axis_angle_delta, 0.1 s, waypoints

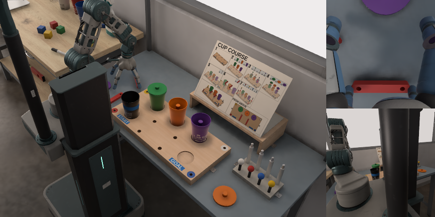R 166 -419 0, 6 12 -99, 29 -95 -10, 160, tips 0 -97 156, 97 0 156, 0 102 153, -102 0 153. Base. Camera -1179 444 1226, 56 -48 -68, -65 -76 0

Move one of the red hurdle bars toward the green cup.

position: 0.1 0.2 0.0; rotation: 0.54 0.65 0.54 0.2; thumb: 0.0 0.0 0.0; index: 0.0 0.0 0.0; middle: 0.0 -3.4 1.1; ring: 3.6 0.0 1.1
base: 0.0 0.0 0.0
